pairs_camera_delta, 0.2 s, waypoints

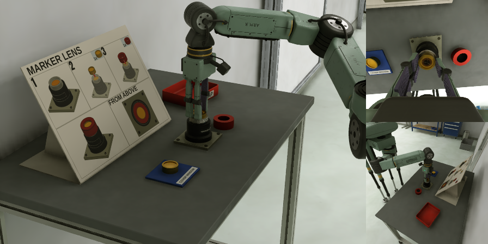R 42 -36 1615, 0 91 42, 54 -35 77, 38. Camera 727, 0 -91 -41

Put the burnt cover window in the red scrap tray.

rotation rx=-0.1 ry=+0.0 rz=+0.1 grip=-10
